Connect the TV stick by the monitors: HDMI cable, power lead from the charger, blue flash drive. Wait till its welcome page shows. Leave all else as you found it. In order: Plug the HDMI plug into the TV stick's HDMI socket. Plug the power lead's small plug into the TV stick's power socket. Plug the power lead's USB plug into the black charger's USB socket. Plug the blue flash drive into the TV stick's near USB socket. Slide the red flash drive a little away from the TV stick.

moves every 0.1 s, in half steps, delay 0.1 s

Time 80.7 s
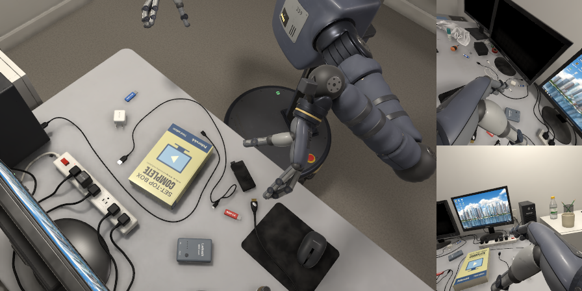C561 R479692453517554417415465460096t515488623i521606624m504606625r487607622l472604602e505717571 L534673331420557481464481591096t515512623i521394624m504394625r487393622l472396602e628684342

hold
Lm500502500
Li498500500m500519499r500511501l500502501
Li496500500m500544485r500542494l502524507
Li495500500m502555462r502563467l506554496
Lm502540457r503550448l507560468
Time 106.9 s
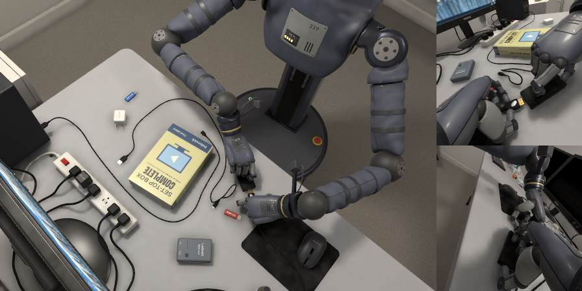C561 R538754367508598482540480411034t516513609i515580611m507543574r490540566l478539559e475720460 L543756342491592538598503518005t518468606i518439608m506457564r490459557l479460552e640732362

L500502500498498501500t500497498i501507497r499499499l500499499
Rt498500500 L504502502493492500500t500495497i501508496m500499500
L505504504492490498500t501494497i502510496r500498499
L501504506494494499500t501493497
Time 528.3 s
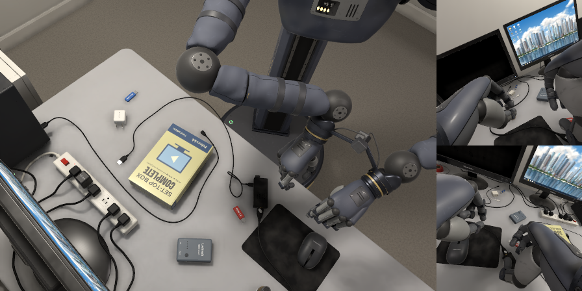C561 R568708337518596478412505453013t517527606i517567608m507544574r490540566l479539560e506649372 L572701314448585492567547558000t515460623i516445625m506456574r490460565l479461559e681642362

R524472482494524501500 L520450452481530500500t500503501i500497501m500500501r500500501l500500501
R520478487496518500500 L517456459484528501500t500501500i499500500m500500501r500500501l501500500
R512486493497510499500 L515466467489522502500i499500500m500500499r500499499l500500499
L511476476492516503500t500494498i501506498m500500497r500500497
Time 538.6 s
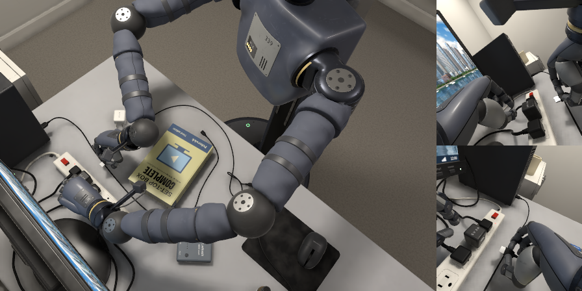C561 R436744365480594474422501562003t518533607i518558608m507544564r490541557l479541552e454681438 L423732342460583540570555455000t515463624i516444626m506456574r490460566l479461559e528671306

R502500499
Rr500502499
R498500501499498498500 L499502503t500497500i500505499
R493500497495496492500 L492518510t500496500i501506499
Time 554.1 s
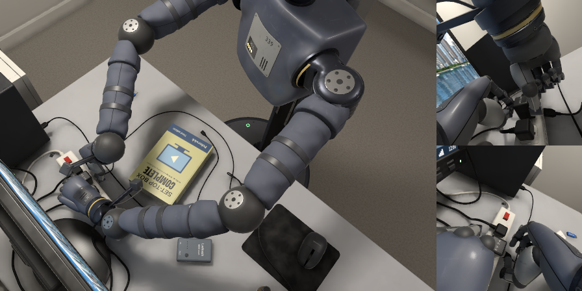C561 R432743357497597474438518577017t517525606i517569608m506544574r490540566l479539559e459680428 L420740345460582540571556457000t511455621i521450626m506457568r490458561l478459555e525677310

R529486524495504518500i499505500e480494529
R521490515493506526500
R519492507490508530500 Lt502500500
R519494507491508531500
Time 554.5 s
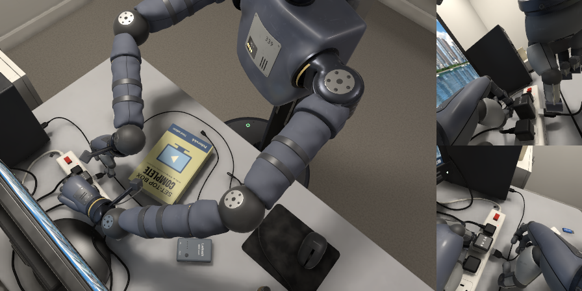C561 R436741360482594470438513578025t516519606i516574608m506544574r490540566l479539560e456679432 L420739345460582540571556457000t511455621i521450626m506457568r490458561l478459555e525677309

R517496508493506530500
R516496507492506529500
R515496505492506524500e510532501
R512496504494506520500e515550505
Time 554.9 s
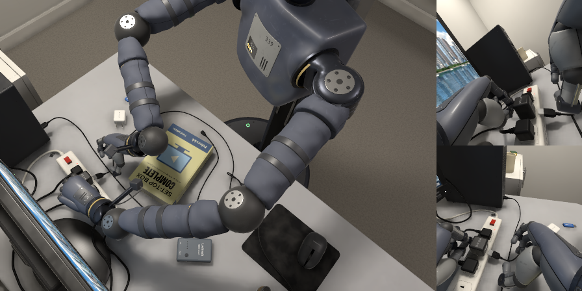C561 R438739361460585466441504580025t516519606i516574608m506544574r490540566l479539560e457681432 L420739345460582540571556457000t511456621i521450626m506457568r490458561l478459555e525677309

R510498505496504517500e516550507
R508500505497502514500e514538503
R504500502498502508500e508520502
hold
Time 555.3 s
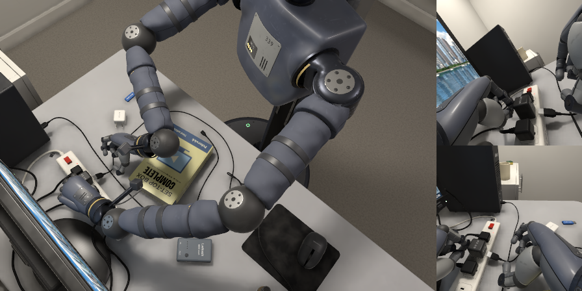C561 R440739362449579465443500582025t516519606i516574608m506544574r490540566l479539560e460691433 L420739345460582540571556457000t511456621i521450626m506457568r490458561l478459555e525677310

hold
hold
Rt501500501i500501502 Li499502499
Rt501495509i498508510
Rt503485516i498519516
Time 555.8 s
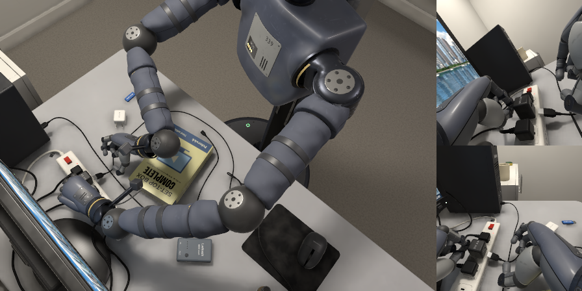C561 R440739362449579465443500582027t517518609i516577612m506544574r490540566l479539560e460692433 L420740345460582540571555457000t511456621i520450625m506457568r490458561l478459555e525677310

Rt501475515i499524513
Rt498475507i501518505
Ri501511500
Rt498493499
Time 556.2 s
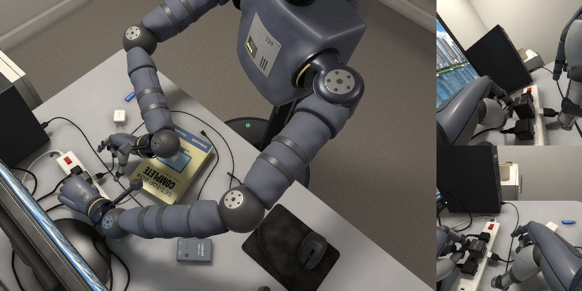C561 R440739362449579465443500582068t516490623i515603624m506544574r490540566l479539560e460692433 L420740345460582540571555457000t510456621i520450625m506457568r490458561l478459555e525677310

hold
hold
hold
Li501501500
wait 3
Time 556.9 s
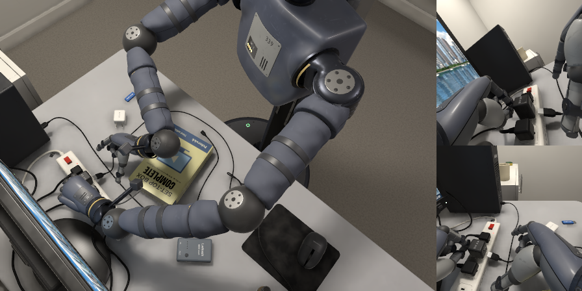C561 R440739362449579465443500582071t515488623i515605624m506544574r490540566l479539560e460691433 L420740345460582540571556457000t511456621i521449626m506457568r490458561l478459555e525677310

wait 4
Li499502499
hold
hold
hold
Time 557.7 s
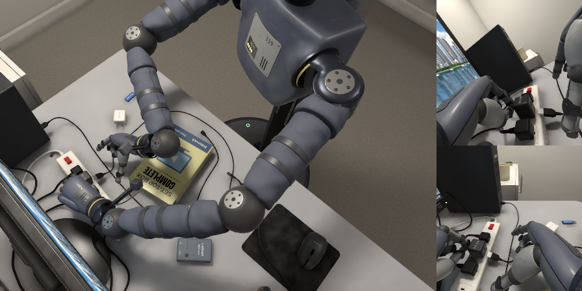C561 R440739362449579465443500582071t515488623i515605624m506544574r490540566l479539560e460692433 L420740345460583540571555457000t511456621i520450625m506457568r490458561l478459555e525677310

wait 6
Li501502500
hold
hold
hold
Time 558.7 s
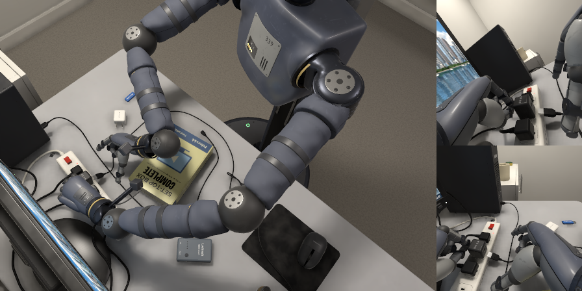C561 R440739362449579465443500582071t515488623i515605624m506544574r490540566l479539560e460692433 L420740345460582540571555457000t511456621i521449626m506457568r490458561l478459555e525677310

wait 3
R499502498498500501500t500504501i500496501 Li499502499
R497506499t500515502i500484502
R497508499498498501500t499516501i500483501
R496506498t499513500i500487500
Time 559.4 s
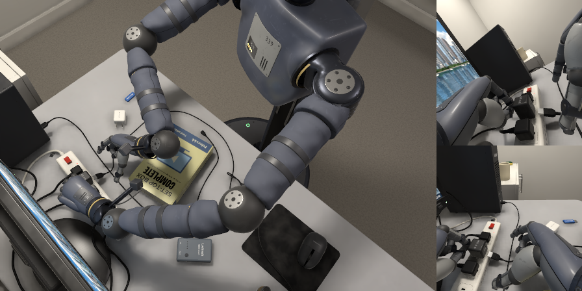C561 R439740362449578464442500582052t515501625i515591625m506544574r490540566l479539560e460692434 L420740345460583540571555457000t511456621i520449625m506457568r490458561l478459555e525677310

R496506498498498501500t500509500i500488500
R497506499t500512500i500487500
R496506500498500504500t500513500i500488500
R494506499t500510500i500488500
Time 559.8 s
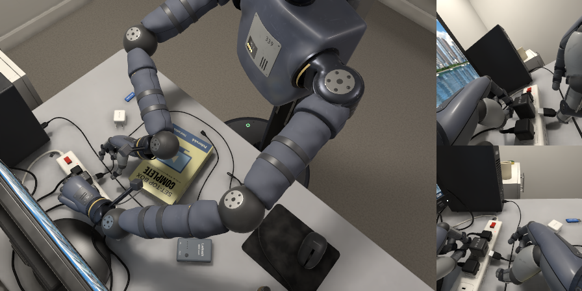C561 R439741361449577463442500581033t515513625i515578625m506544574r490540566l479539560e460693434 L420740345460583540571555457000t511456621i520449625m506457568r490458561l478459555e525677310

R496508498498498501500t500509500i500495500
R497508499498498501500t500508500i500495500
R497506499t500501499i500496499
R496506498498498501500t501505498i501490498m500500498r500500498l500500499e504510502
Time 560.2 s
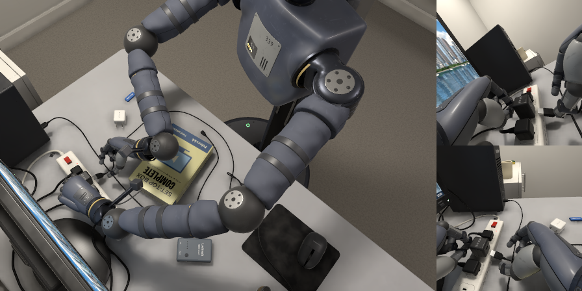C561 R437743361447576461441501581017t515524625i515569625m506544574r490540566l479539560e461694434 L420740345460583540571555457000t511456621i520449625m506457568r490458561l478459555e525677310

R496508498t500502500i500499500m501500500r499500500l500501500e503512505
R496508500499498503500t500508499i500496499m500500499r500500499l500500499
R494506499t501512498i501492498m500500497r500500497l500500497
R496506498498500501500t500499500i500501500m500500501r500500501l500500501
